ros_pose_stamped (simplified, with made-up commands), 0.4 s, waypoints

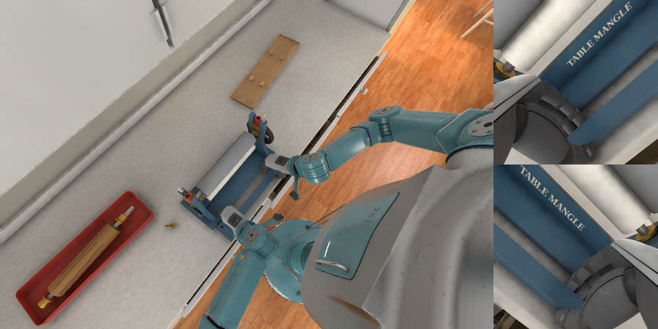R 373 -96 15, 0 0 -100, 100 -1 0, 23, tips 15 27 124, 21 64 126, 4 65 125. L 375 118 16, 0 0 -100, -100 1 0, 23, tips 15 -28 124, 21 -65 125, 4 -66 126. Base. Camera 289 176 801, 21 -29 -93, -79 -61 1
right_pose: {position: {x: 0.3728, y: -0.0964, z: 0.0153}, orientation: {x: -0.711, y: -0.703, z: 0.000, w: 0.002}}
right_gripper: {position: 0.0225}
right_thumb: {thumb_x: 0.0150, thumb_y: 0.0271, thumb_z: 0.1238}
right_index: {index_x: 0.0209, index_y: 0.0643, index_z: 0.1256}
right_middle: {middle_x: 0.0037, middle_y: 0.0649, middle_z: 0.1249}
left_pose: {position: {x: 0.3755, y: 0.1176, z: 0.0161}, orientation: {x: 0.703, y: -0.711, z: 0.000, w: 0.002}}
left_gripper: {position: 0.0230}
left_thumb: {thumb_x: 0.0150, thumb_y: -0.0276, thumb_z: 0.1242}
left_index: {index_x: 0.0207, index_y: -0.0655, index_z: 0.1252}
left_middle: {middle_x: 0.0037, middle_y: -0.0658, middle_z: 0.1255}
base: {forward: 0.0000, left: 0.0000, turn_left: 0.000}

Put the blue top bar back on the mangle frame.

right_pose: {position: {x: 0.3741, y: -0.0966, z: 0.0617}, orientation: {x: -0.711, y: -0.703, z: -0.001, w: 0.002}}
right_gripper: {position: 0.0078}
right_thumb: {thumb_x: 0.0169, thumb_y: 0.0492, thumb_z: 0.1164}
right_index: {index_x: 0.0202, index_y: 0.0485, index_z: 0.1206}
right_middle: {middle_x: 0.0038, middle_y: 0.0585, middle_z: 0.1224}
left_pose: {position: {x: 0.3764, y: 0.1175, z: 0.0621}, orientation: {x: 0.703, y: -0.711, z: 0.001, w: 0.001}}
left_gripper: {position: 0.0080}
left_thumb: {thumb_x: 0.0170, thumb_y: -0.0516, thumb_z: 0.1162}
left_index: {index_x: 0.0207, index_y: -0.0525, index_z: 0.1202}
left_middle: {middle_x: 0.0048, middle_y: -0.0559, middle_z: 0.1216}
base: {forward: 0.0000, left: -0.0002, turn_left: 0.000}
